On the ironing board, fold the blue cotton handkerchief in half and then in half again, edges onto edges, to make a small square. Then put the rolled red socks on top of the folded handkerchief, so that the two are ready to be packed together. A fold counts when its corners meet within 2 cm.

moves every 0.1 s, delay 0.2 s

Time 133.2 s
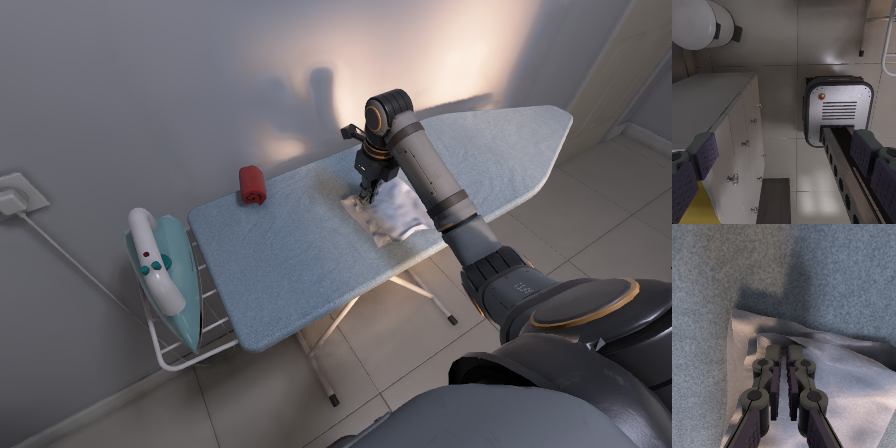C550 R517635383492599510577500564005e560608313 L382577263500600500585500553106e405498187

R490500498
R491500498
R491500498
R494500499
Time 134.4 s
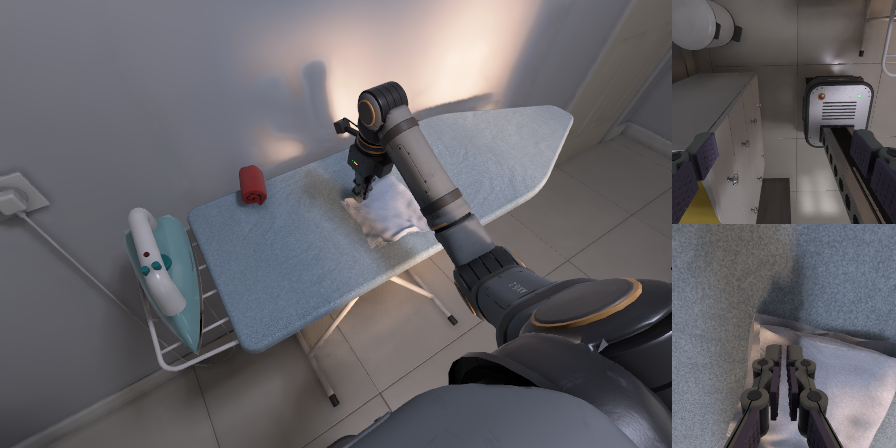C550 R513631382491599511577500564005e560608312 L382577263500600500585500553106e405498187

R531498458489508498500
R524501466489507498500
R517501476491505498500
R510500486
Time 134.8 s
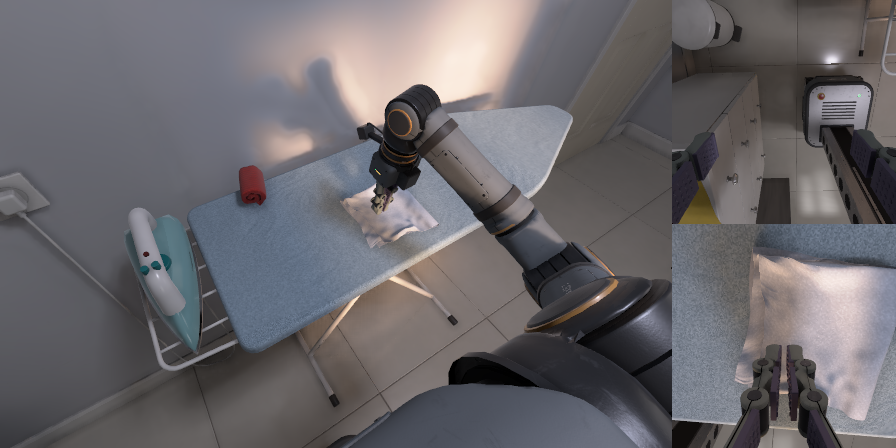C550 R523626368491599509582502557004e582600309 L382577263500600500585500553106e404498188

hold
R502499497499501500500
hold
hold
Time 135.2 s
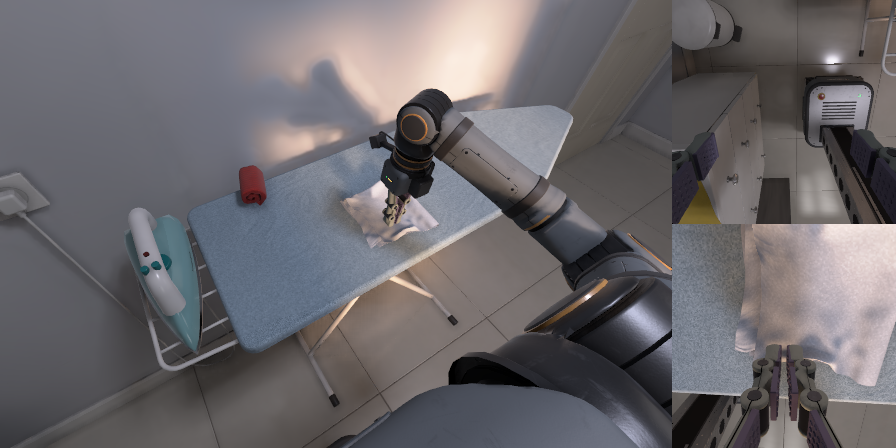C550 R528627362493600502585505553005e590593308 L382577263500600500585500553106e405498188

R495499496502500501504
R488500492504500502507
R478501486507500503500
R471502483508500503500
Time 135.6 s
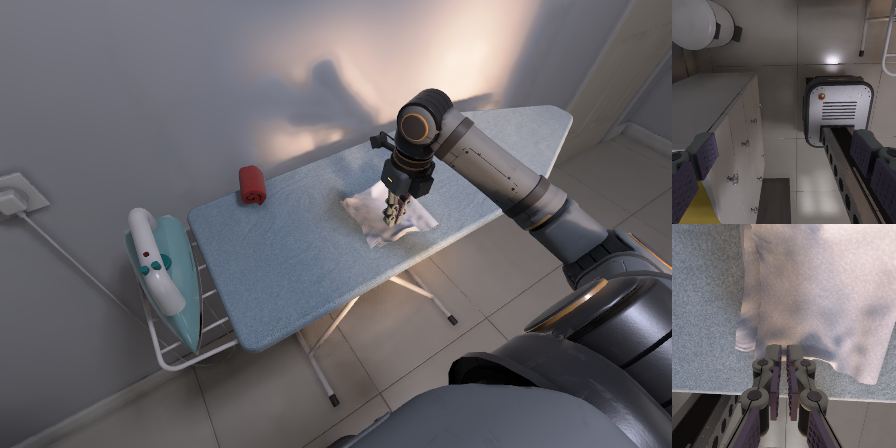C550 R527627361493600502585505552005e590593308 L382577263500600500585500553106e405498188

R470506482507500502503
R475510485
R485514491
R493517496499500499500
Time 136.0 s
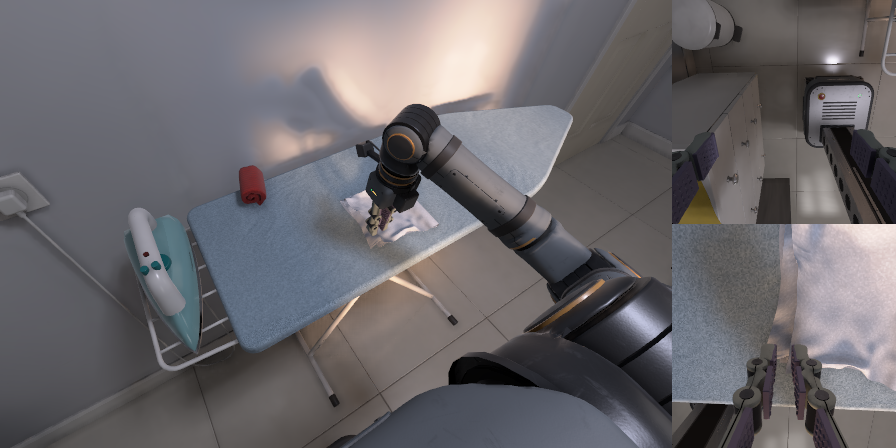C550 R520627357490599510585504553013e584601304 L382577263500600500585500553106e404498188

R499516499
R501513499
hold
R502502499500500500500
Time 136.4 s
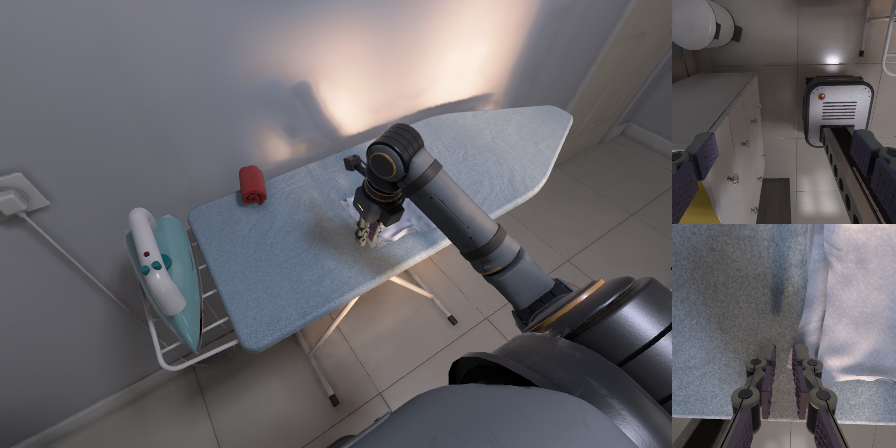C550 R515633354490599511585503553015e576611300 L382577263500600500585500553106e405498188

R504500500
R507500501
R509500502
R510500502
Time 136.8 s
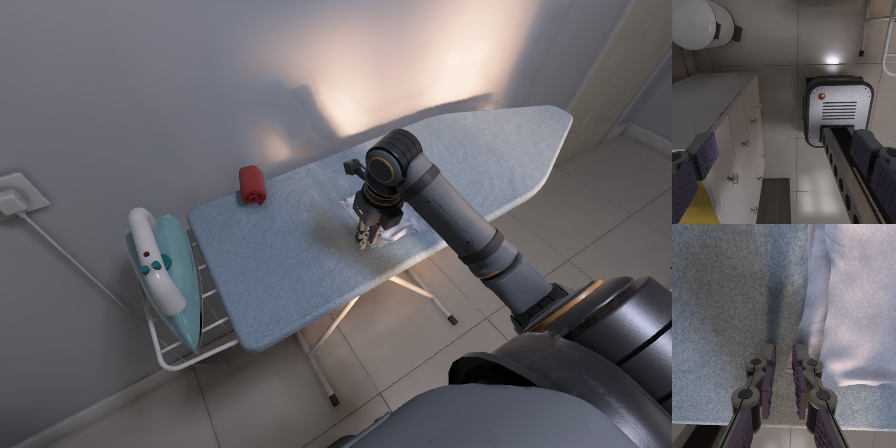C550 R515635354490599511585502553014e576611299 L382577263500600500585500553106e405498188

hold
R504499500
R502495500
R501489500
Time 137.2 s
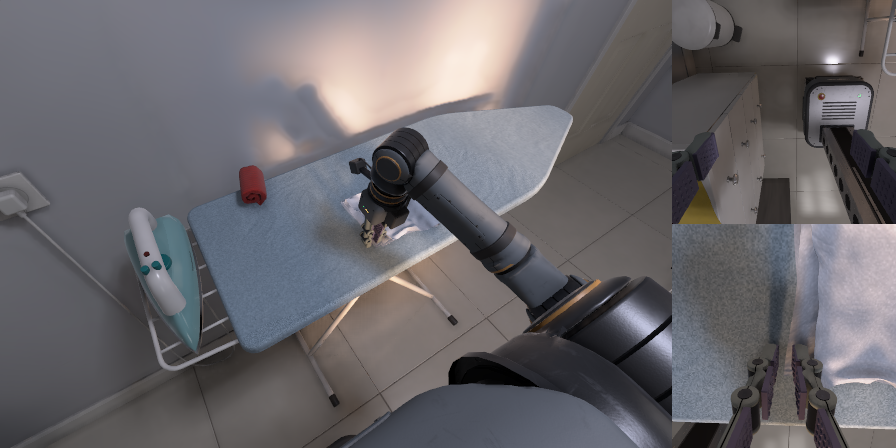C550 R517635355491599511585502553014e581607300 L382577263500600500585500553106e405498188

R501482503501500501500
R501478505503500502500
R501479507504500502500
R501482506503500502500
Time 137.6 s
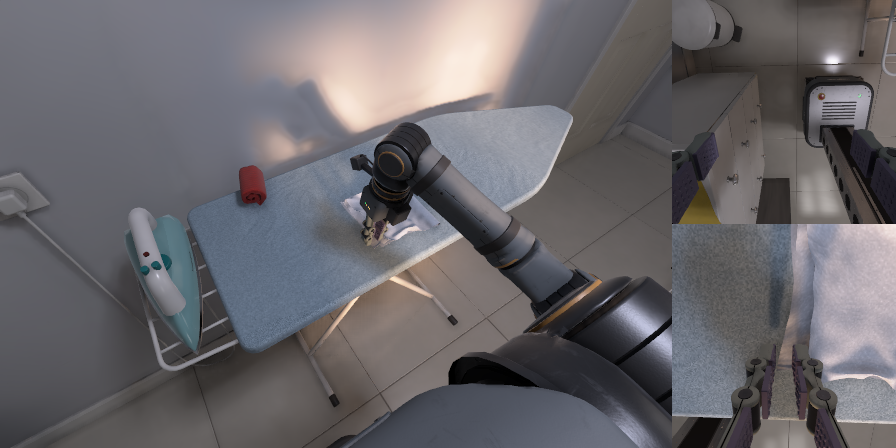C550 R518632356490599511585503553014e582605302 L382577263500600500585500553106e405498188

hold
R501494501501500501500
hold
hold
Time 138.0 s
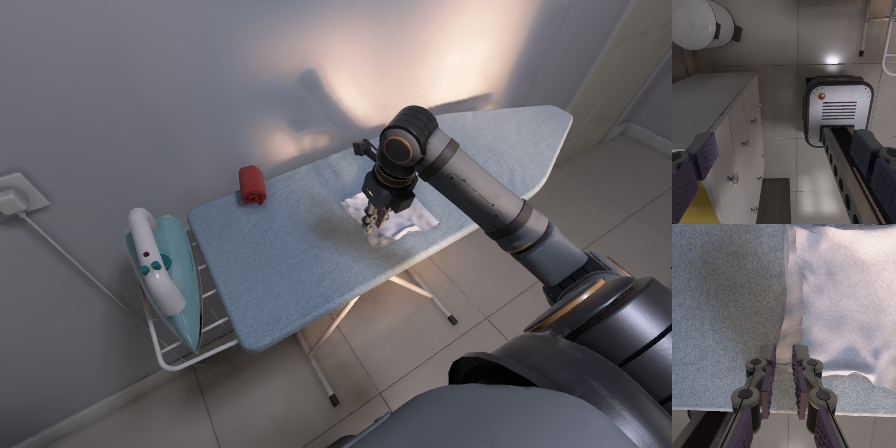C550 R518626358488598514585503553015e585600305 L382577263500600500585500553106e405498188

hold
R503500501499499499514
R506501503499498498528
R509502504498497497500
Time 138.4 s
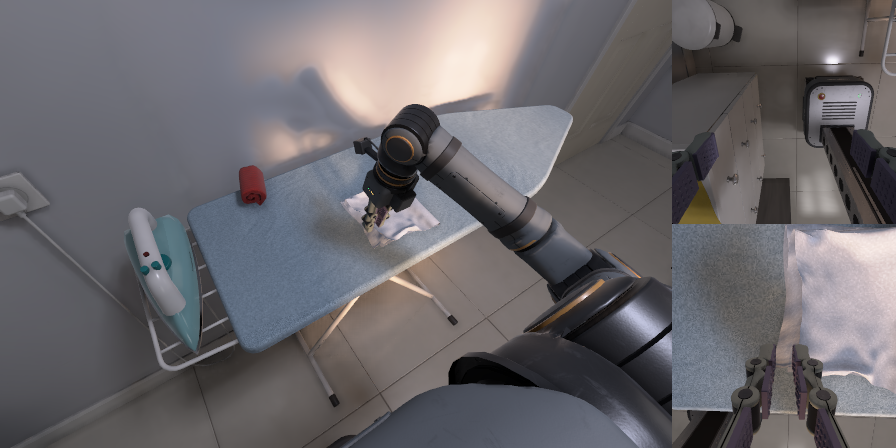C550 R518626358488598515585503553015e586599305 L382577263500600500585500553106e405498188

R510503504498496497540
R510503504498496497531
R510503505498496497533
R510502505498497497500
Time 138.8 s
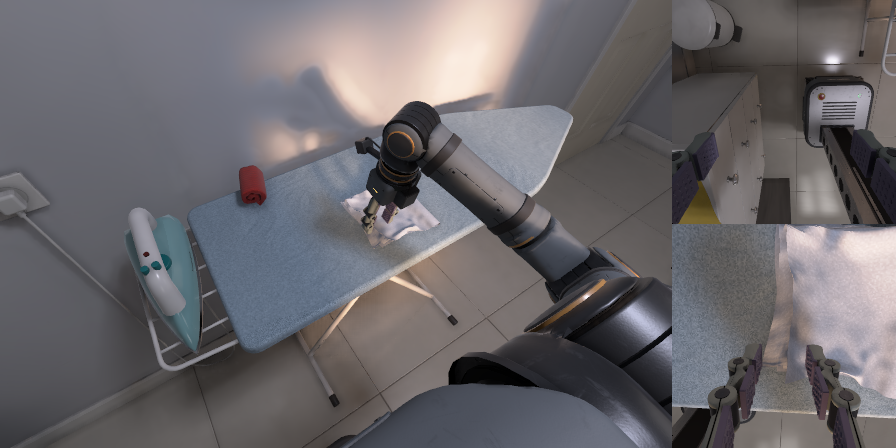C550 R521627360491599512583501556046e586599306 L382577263500600500585500553106e405498188

R510502505498497497520
R509503504498497497500
R508505503498497497500
R506510502498497497500
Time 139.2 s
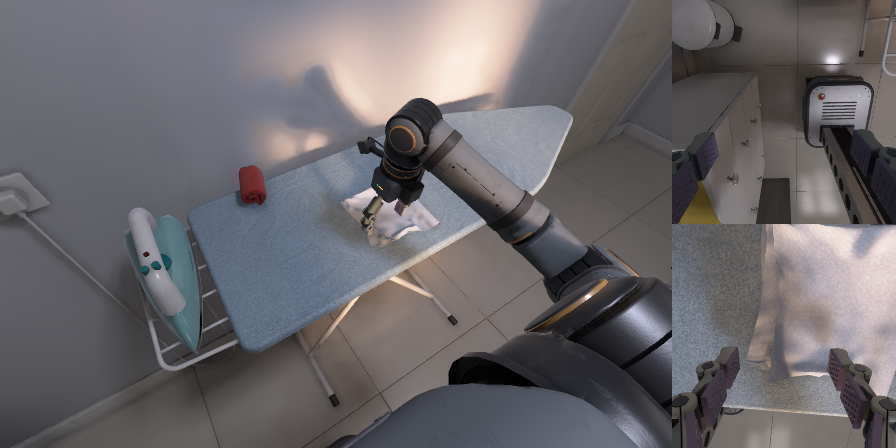C550 R524628362494599509581500559081e585599306 L382577263500600500585500553106e405498188

R505515501497498497500
R503518501497500497500
R502518500497500498500
R500515499
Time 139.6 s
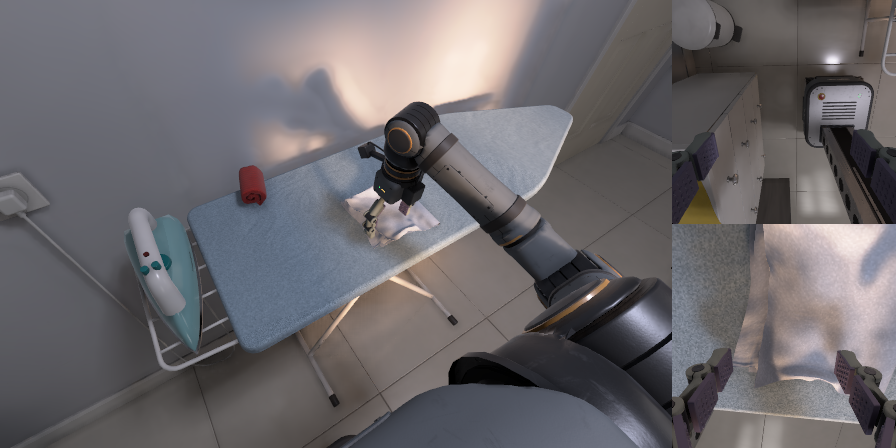C550 R526632363497600505579499562086e583602306 L382577263500600500585500553106e405498188

R500512499
R501507499
R501503499500500499495
R502500499
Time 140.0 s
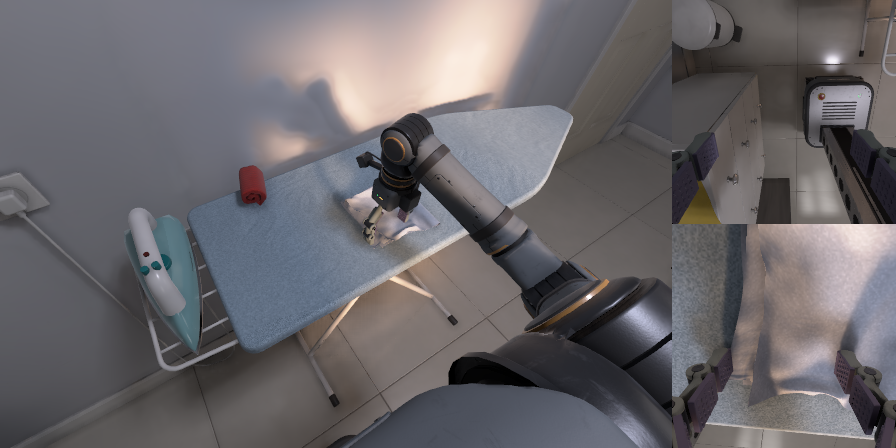C550 R526638363498600503579499562087e579606304 L382577263500600500585500553106e405498187

R503500501500500500490
R504499501
R505500502500500500490
R505500502500500500490
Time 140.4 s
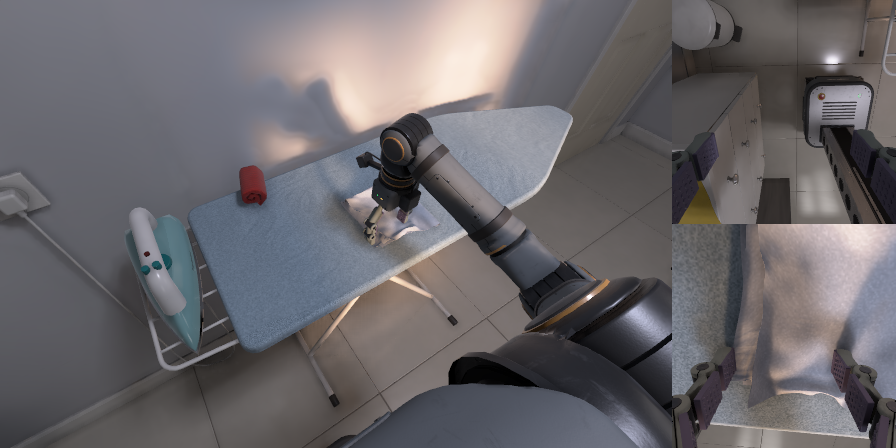C550 R526637364499600503579499562078e579606305 L382578263500600500585500553106e405498188

R505501502500500500490
R504501502
R504501502
hold
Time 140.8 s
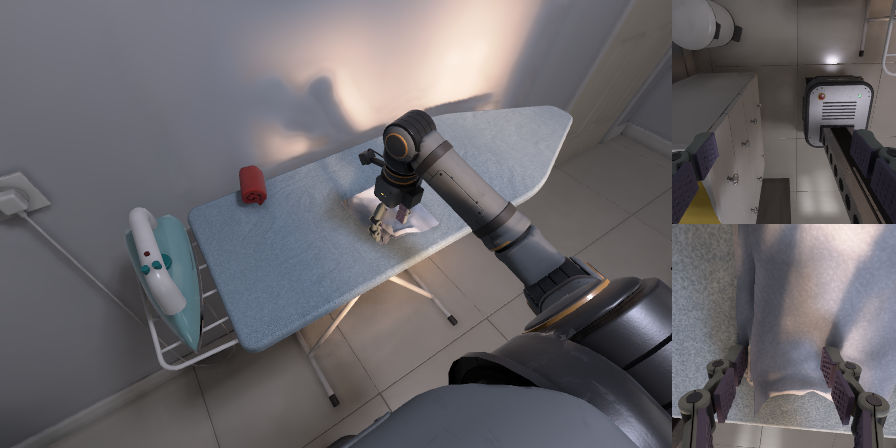C550 R527636364499600503578499562065e580604305 L382577263500600500585500553106e405498188

hold
hold
hold
R502501499500500500503
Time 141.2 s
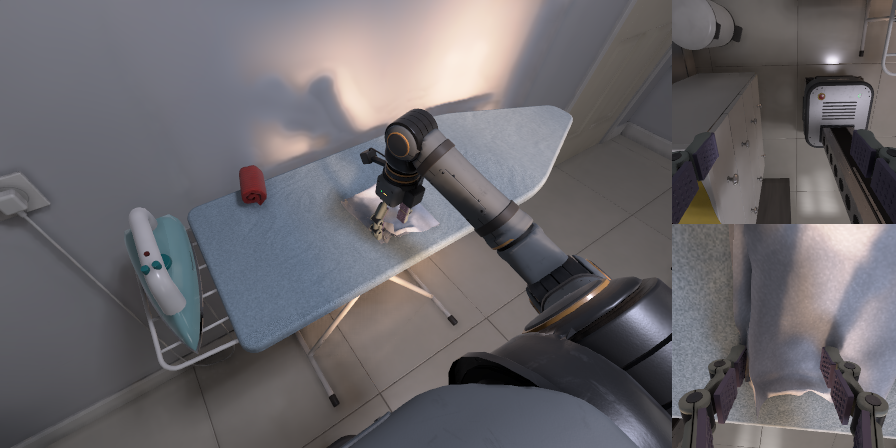C550 R528636365498600503578499562064e581604306 L382577263500600500585500553106e405498188

R501502499500500500506
hold
R500501498
R500496498
R500491498
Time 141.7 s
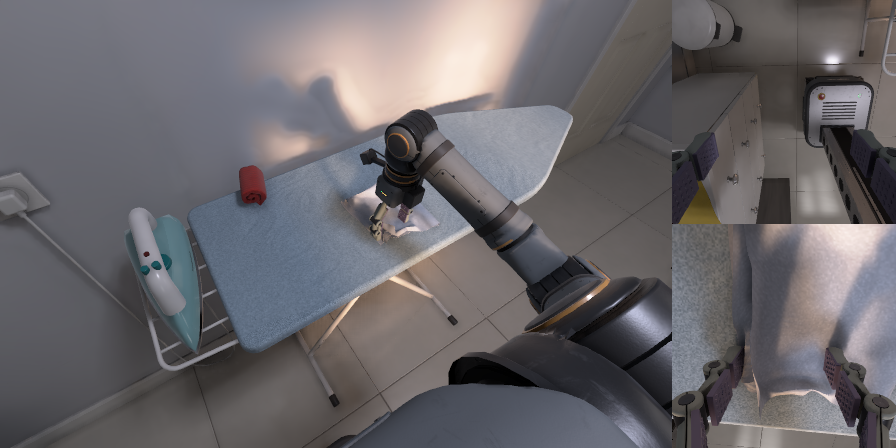C550 R528637365498600503578500562070e581604305 L382577263500600500585500553106e405498188

R500485500501500501500
R500481501501500502500
R499478503501500504500
R499476503501500505500
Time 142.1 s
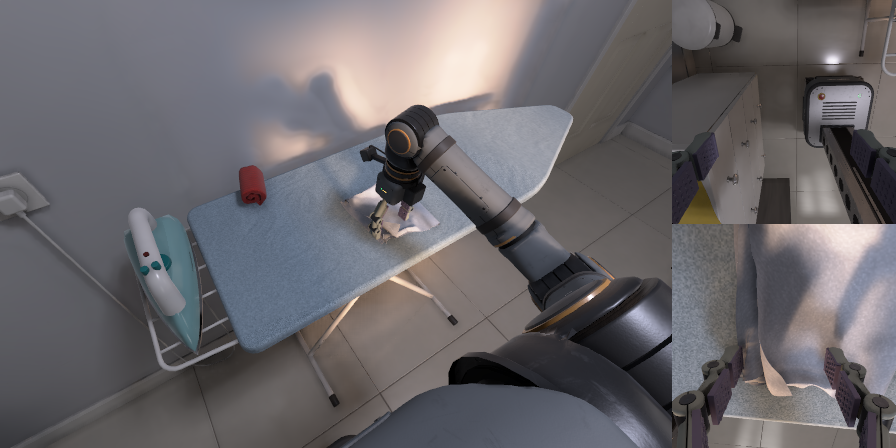C550 R528634364498600503579500562071e581603306 L382577263500600500585500553106e405498187

R499479503501501505500
R499483502
R499490500501500502500
hold
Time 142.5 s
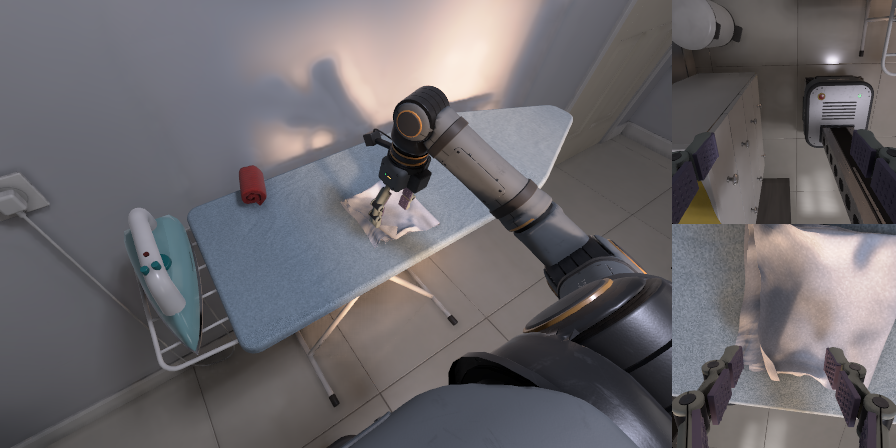C550 R527627366493600505579502562071e585597309 L382577263500600500585500553106e405498187

R501498499
hold
hold
hold
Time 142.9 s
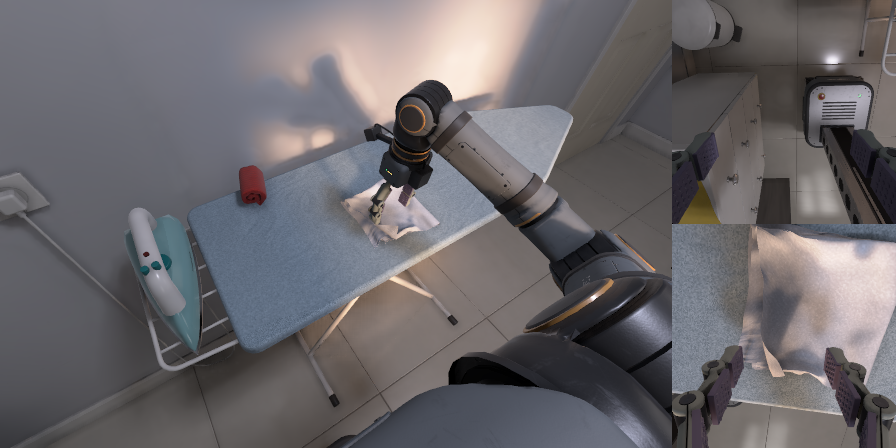C550 R527624366492600505579503562071e587595309 L382577263500600500585500553106e405498188

R500494499e497497500 L500494499e500495501
R500486499e497489500 L500486499e500486501
R500476499e498480501 L500476499e501477502
R501470498e498475502 L501470498e502472502
R501468498e499474502 L501468498e503471502
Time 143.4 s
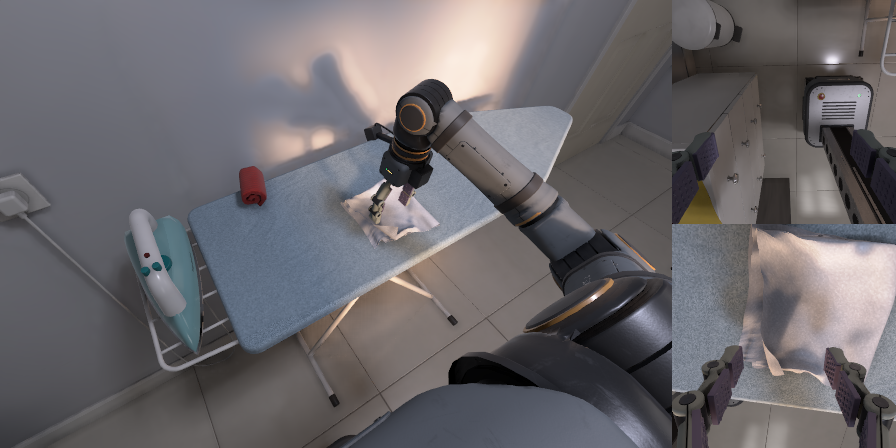C550 R527624366492600505579503562071e586595309 L382577263500600500585500553106e405498187

R501470499e498475502 L501470498e502472502
R501475499e498477500 L500475499e499474502
R501483499e498481498 L500483499e496479502
hold
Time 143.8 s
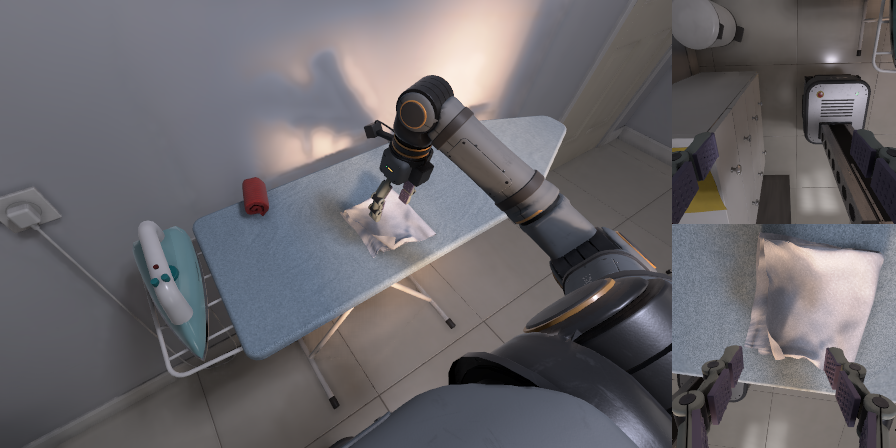C550 R527623366492599505578503562071e586594310 L382575263500600500585500553106e405497187

hold
hold
hold
hold
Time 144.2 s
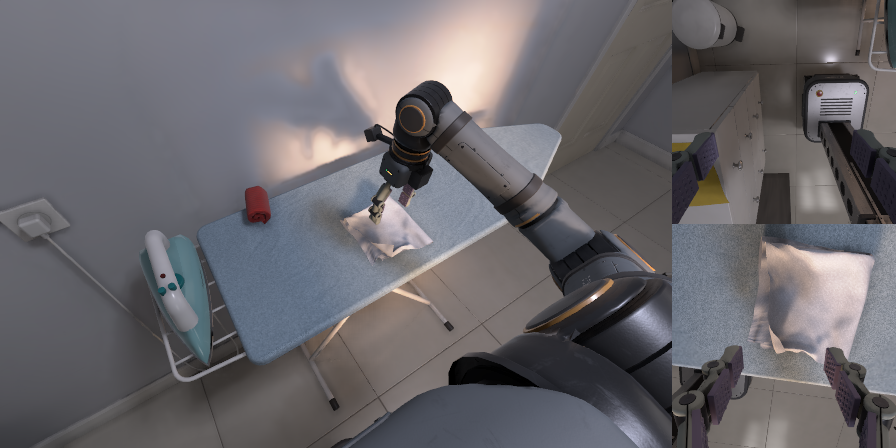C550 R527625366492600505579503562071e587595309 L382577263500600500585500553106e404498188

R498503495500501500494
R495509490500502500480
R490519482501502500500
R488526477501503500470
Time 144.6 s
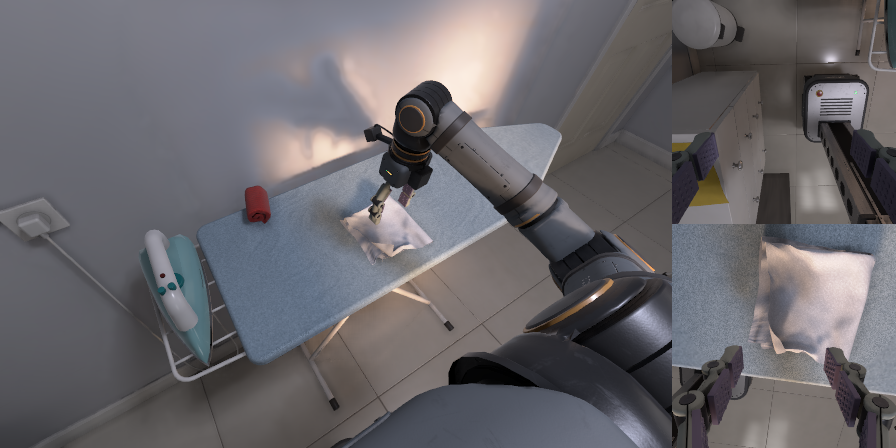C550 R526625365492600505579503561069e586595309 L382577263500600500585500553106e404498187

R485531473501504500500
R485532474501504499493
R488531480499503497500
R493530488497502495500
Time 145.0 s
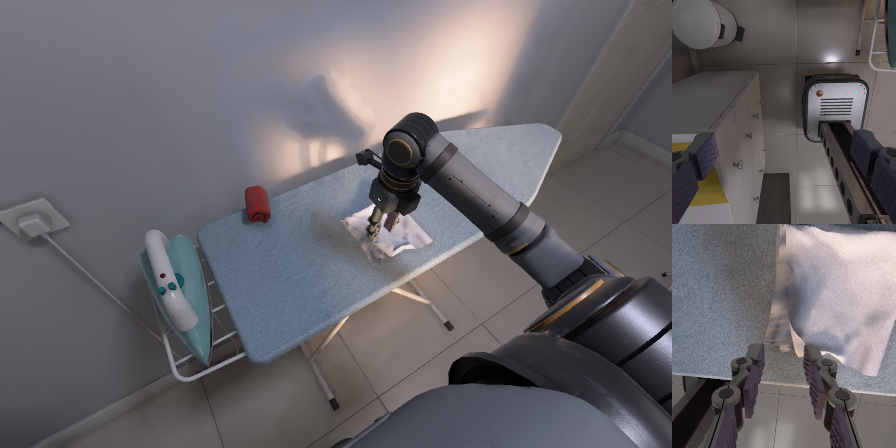C550 R522635358492599507581502558033e585602304 L382577263500600500585500553106e405498187

R497528495496501493500
R500525499496500492500
R500519499497500494500
R501513499
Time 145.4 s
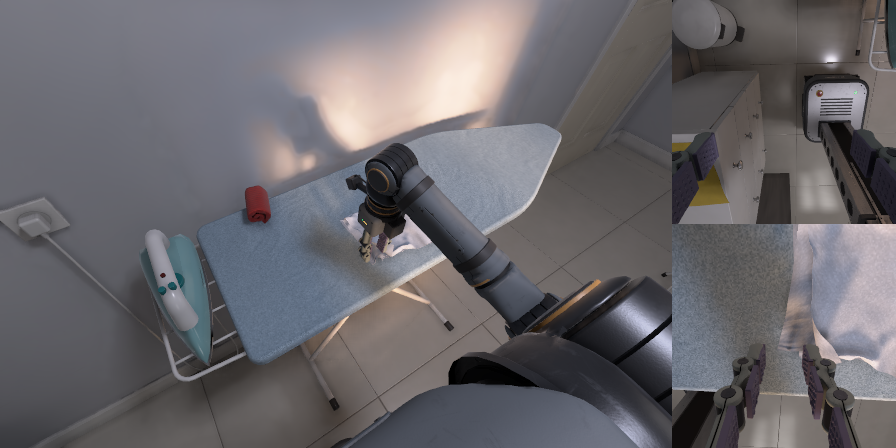C550 R519645354498600504583499556033e574614296 L382577263500600500585500553106e405498188

R501510499
R501509499
R501506499
hold
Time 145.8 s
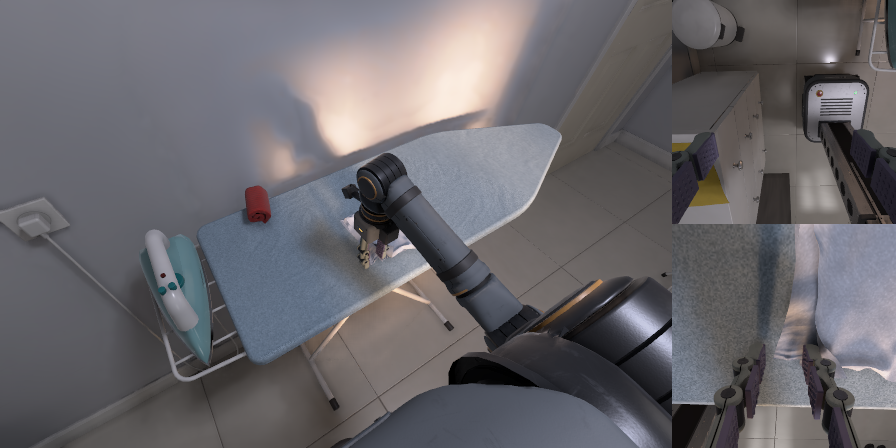C550 R519651354503600502583497556033e567618293 L382577263500600500585500553106e405498187

hold
R502501501500500500493
R504501501500500500487
R505501502
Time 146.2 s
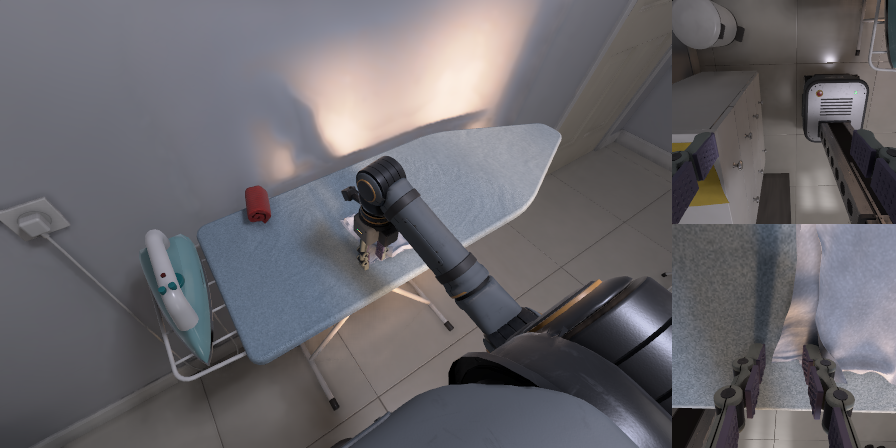C550 R519652354503600502582497556033e567618293 L382577263500600500585500553106e405498188

R505501502500500501487
R505501502
R504501502499500501493
R505501502
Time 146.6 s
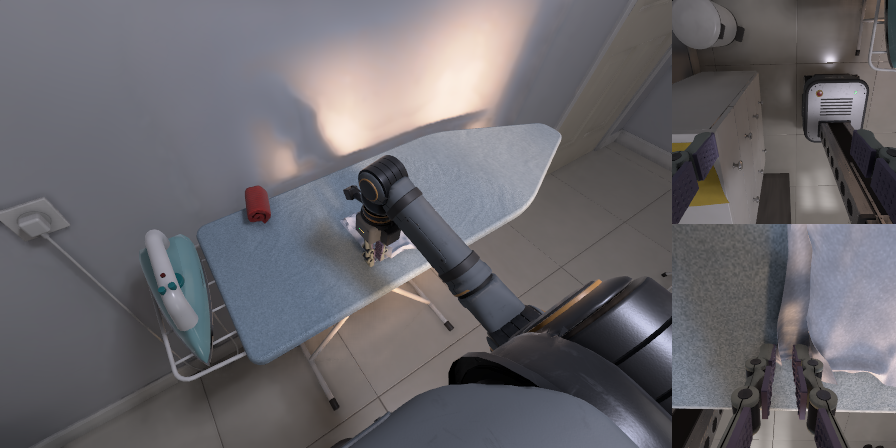C550 R520652355503600502582496556013e568618293 L382577263500600500585500553106e405498188

R505501502
R505501502500500500495
R505501502
R504501502
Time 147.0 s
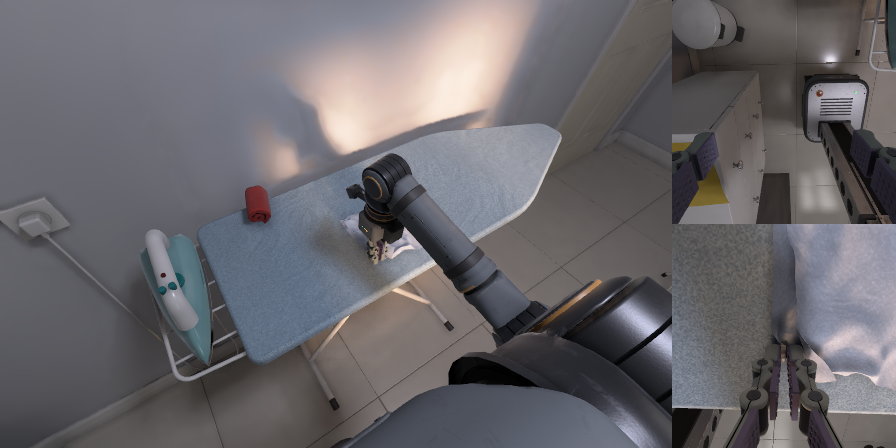C550 R522652356502600501582497557005e570616294 L382577263500600500585500553106e405498188

hold
hold
hold
hold
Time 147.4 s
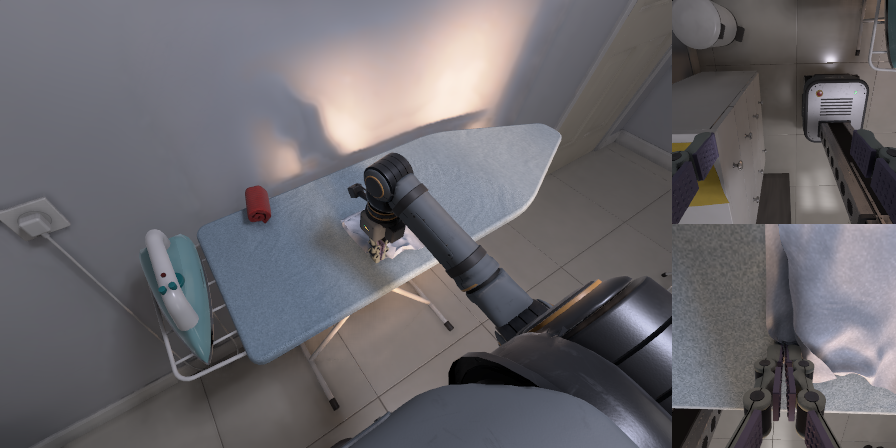C550 R522652356502600501582497557002e571616295 L382577263500600500585500553106e405498188

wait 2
R501500499500500501510
R500500498499500501513
R498500497499500502500
R497500497499500502515
R497500497499500502500
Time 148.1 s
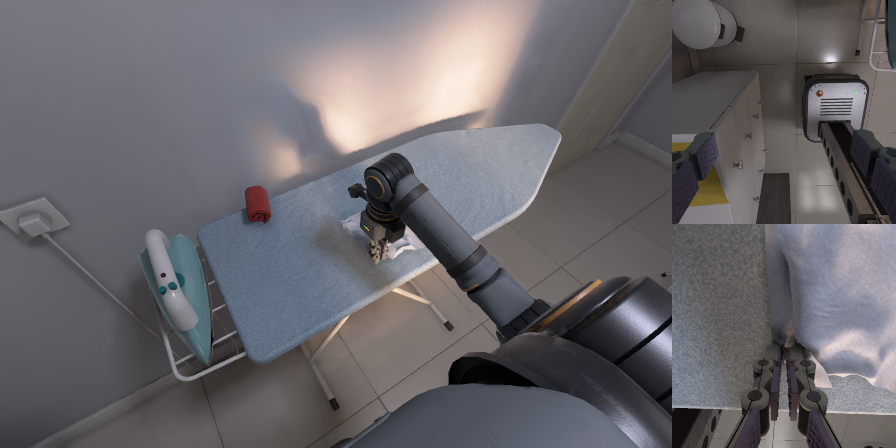C550 R522652356502600501582498557007e571616295 L382577263500600500585500553106e405498188

R497500497
R498500498499500501500
hold
hold
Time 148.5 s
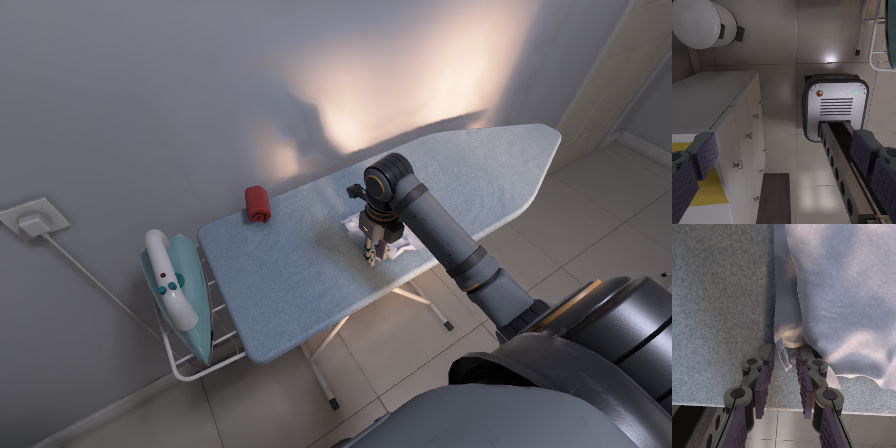C550 R521652355500600500582500557022e571616295 L382577263500600500585500553106e405498188

hold
R500496499
R498492498
R495492496
R493496494
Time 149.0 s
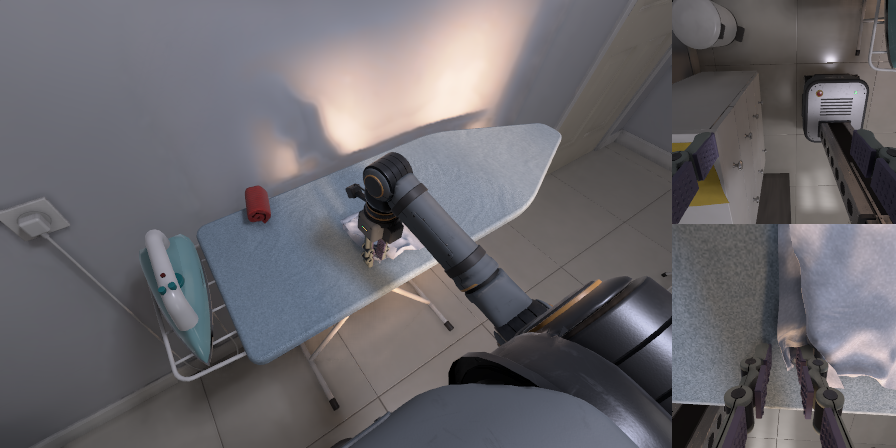C550 R520651355500600499582501557022e571616295 L382577263500600500585500553106e405498188

R494503494
R496506496
R499506498
R500503499
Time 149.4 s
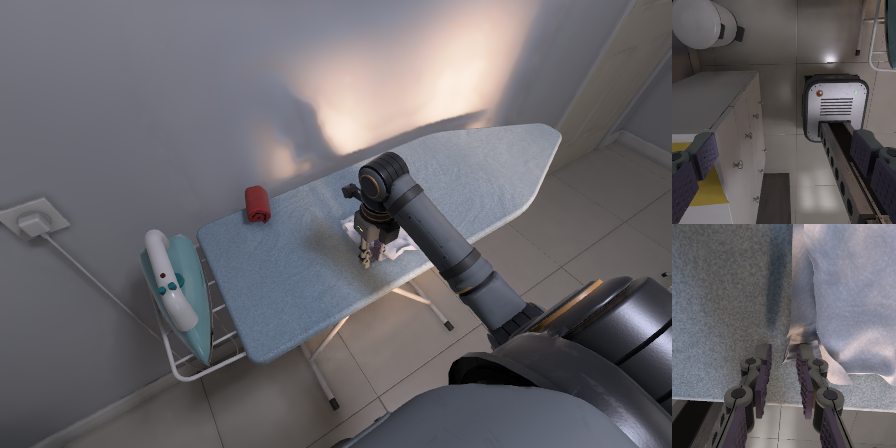C550 R518650353500600499582501557022e568617294 L382577263500600500585500553106e405498188

hold
R501499499
R501493499
R501487500500500501496
R504479504500500503500
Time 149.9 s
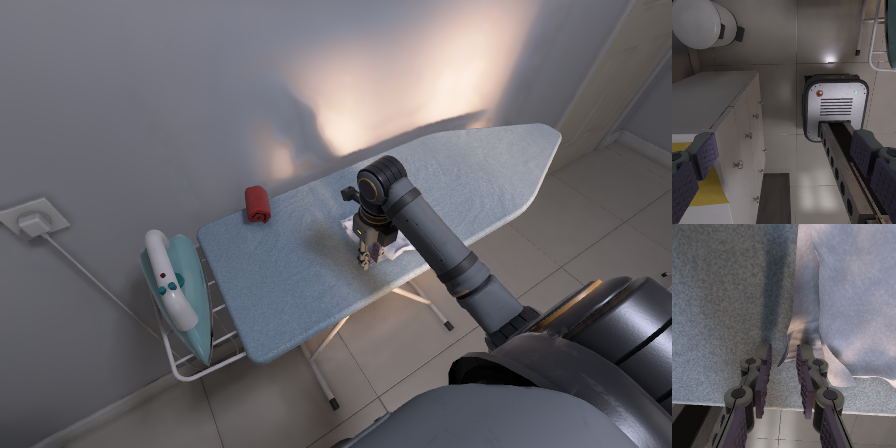C550 R518651353500600500582501557022e567618293 L382577263500600500585500553106e405498188

R509475508501500504490
R517474514501499504500
R523477519501498503497
R529486524500496500500
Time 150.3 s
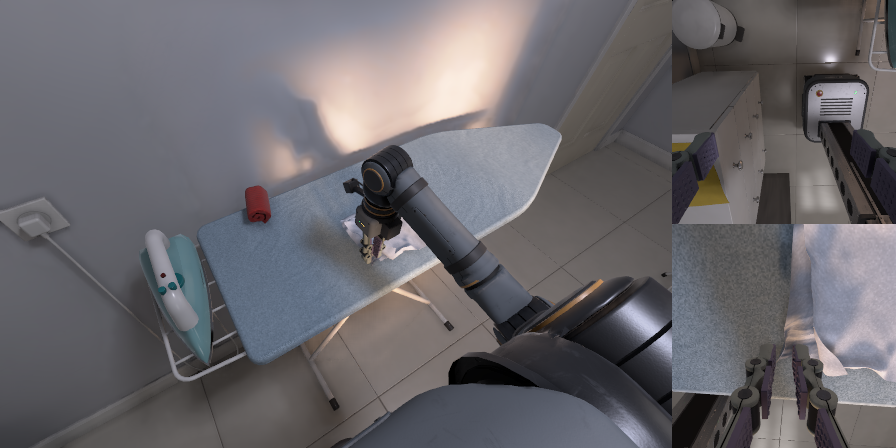C550 R519646354497600500582503557012e572614297 L382577263500600500585500553106e405498188

R531494527500494497500
R527499524500494496500
R520500517500495496500
R511500509
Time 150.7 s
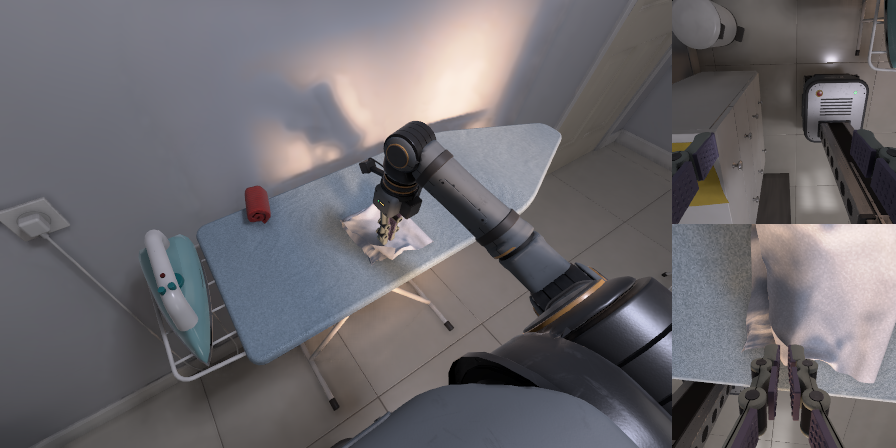C550 R527640362496600500580503560007e582604304 L382577263500600500585500553106e404498187

R505499503500499499503
R502499499500500499503
R501499498500500500503
R501499499500500500503
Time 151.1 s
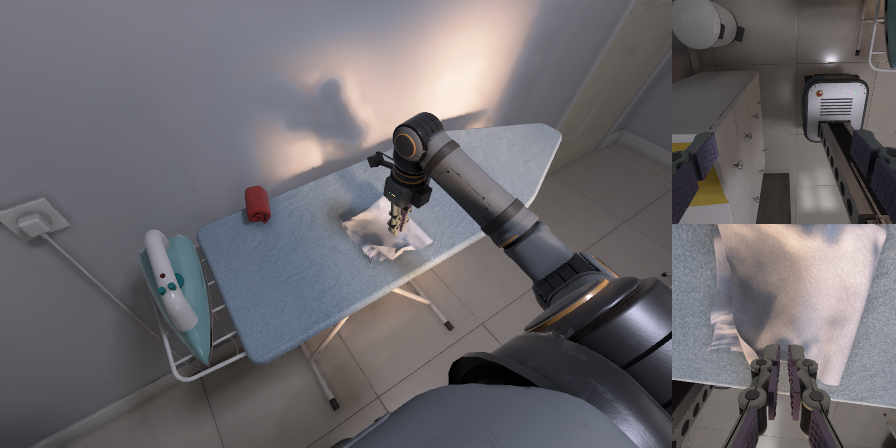C550 R533640367499600500577501564007e583602305 L382577263500600500585500553106e405498187

R501499499500500500497
hold
hold
hold
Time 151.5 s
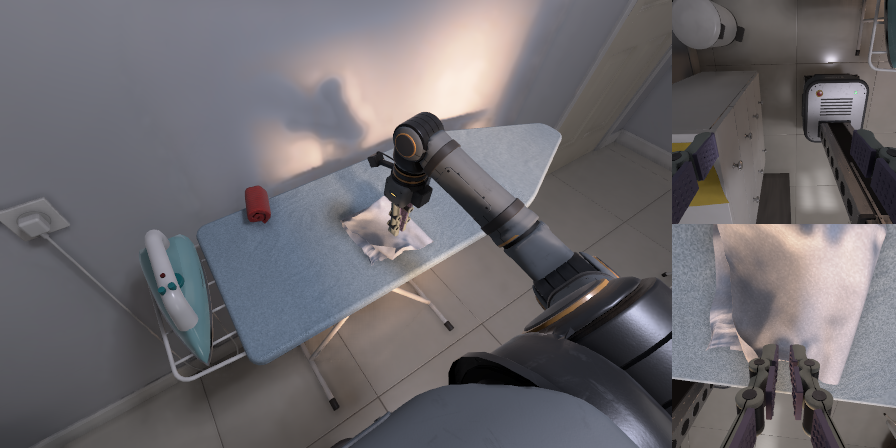C550 R533640367500600499577501564010e583602305 L382577263500600500585500553106e405498187

R495500498501501501509
R489500497501503502525
R480501495502505503500
R475500494502507504537
